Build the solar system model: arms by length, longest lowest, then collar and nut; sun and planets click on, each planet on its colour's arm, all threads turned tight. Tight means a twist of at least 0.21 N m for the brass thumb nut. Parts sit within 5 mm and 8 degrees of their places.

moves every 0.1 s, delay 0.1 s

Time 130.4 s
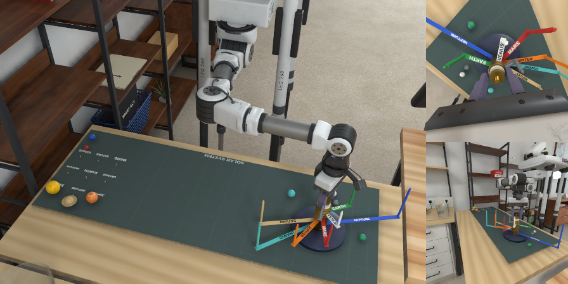C542 R581739453500600500454500411040e500684494

R500500500500444500500
R500500500500444500500
R500500500499444500500
R500500500500444500500
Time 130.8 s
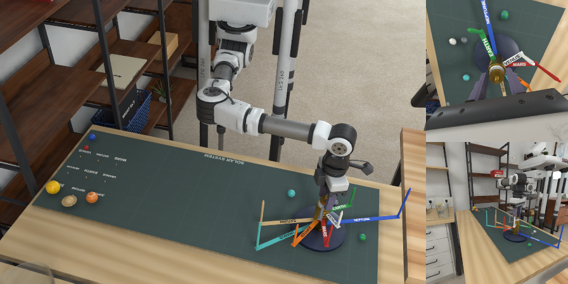C542 R582739453500600500533500406040e500685494

R500500501500444500500
R500500501500444500500
R500500500500444500500
R500500500500443500500
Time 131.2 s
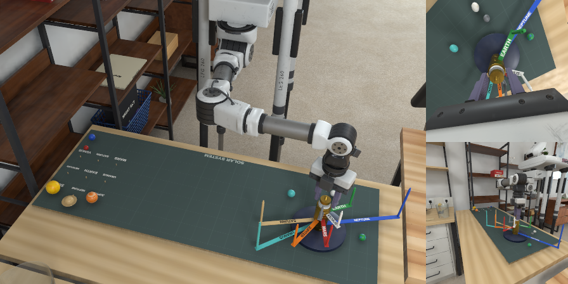C542 R582739453500600500586500449040e500685494

R500500500500443500500e499506500
R499500500500444500500
R500500500500444500500
R500500500500449500500
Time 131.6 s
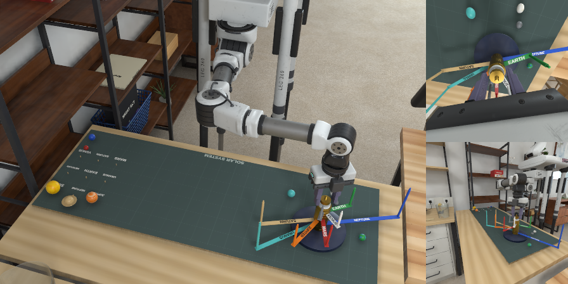C542 R581739453500600500596500528040e500687494

R500500500500457500500
R500500500499471500460
R500500500499486500500
hold
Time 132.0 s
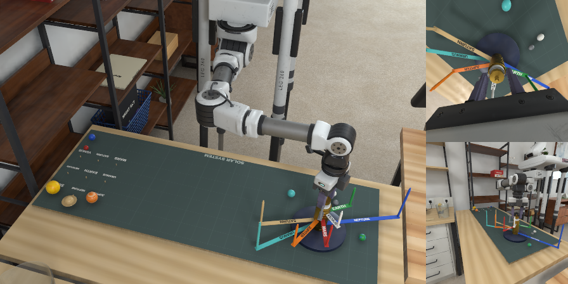C542 R581739453500600499561501580040e500687494

hold
hold
R500500500
hold
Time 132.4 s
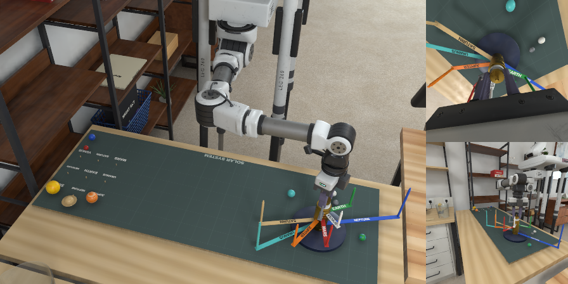C542 R581739453500600499560501580028e500687494

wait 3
R500500500501514500500
R500500500501529500500
R500500500500542500500
R500500500500550500500
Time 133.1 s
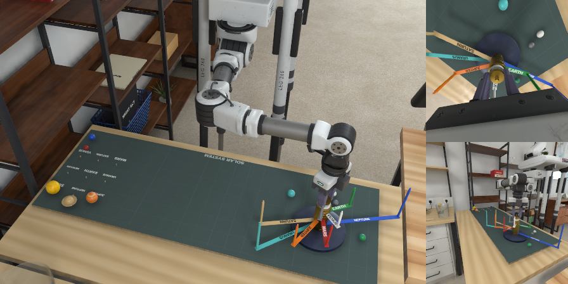C542 R581739453500600499579501561028e500686494

R500500500500555500500
R501500500500556500500e501501500
R501500500500556500500
R501500500500556500500
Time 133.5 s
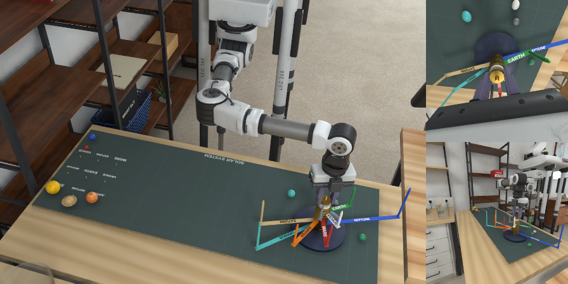C542 R581739453499600499600501498028e500686494

R501500500500557500500
R501500500500557499500
R501500500500556499500
R501500500500556500500e500501500
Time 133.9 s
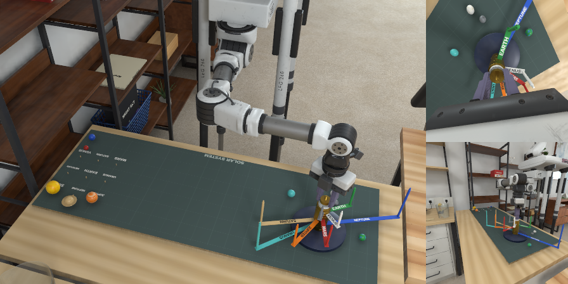C542 R581739453499600500567500426028e500685494

R501500500500556500500
R501500500500556500500
R501500500500556500500
R501500500500556499500
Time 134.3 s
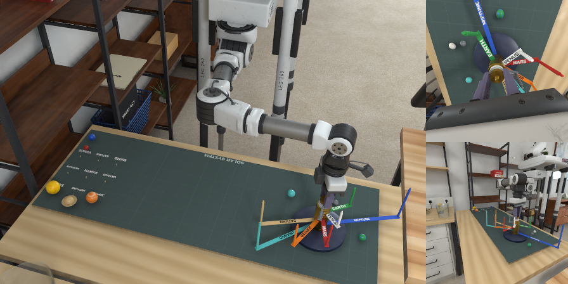C542 R581739453499600500493500400028e500685494

R501500500500557499500
R501500500500557500500
R501500500500556500500e500501500
R501500500500556500500
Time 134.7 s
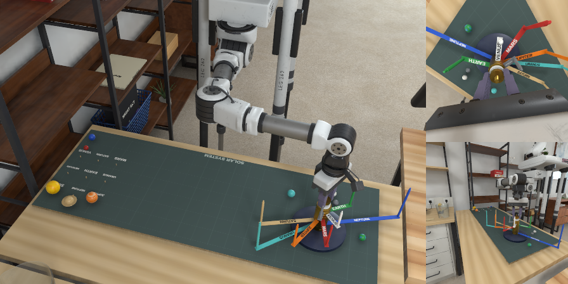C542 R581739453500600500422500437028e500683494

R500500500500556500500
R500500500500556500500
R500500500500556500500
R500500500500557500500
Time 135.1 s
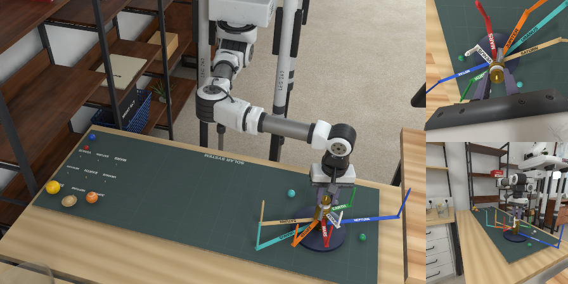C542 R581739453500600500401500512028e500683494

R500500500500557500500
R500500500500556500500
R500500500500556500500e500499500
R500500500500555500500
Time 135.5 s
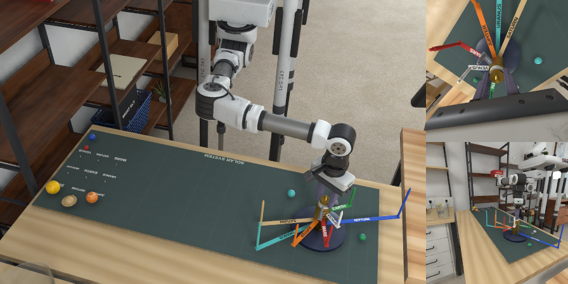C542 R581739453500600500441500580028e500681494

R500500500500547500500
R500500500500537500500
R500500500500521500500
R500500500500508500500
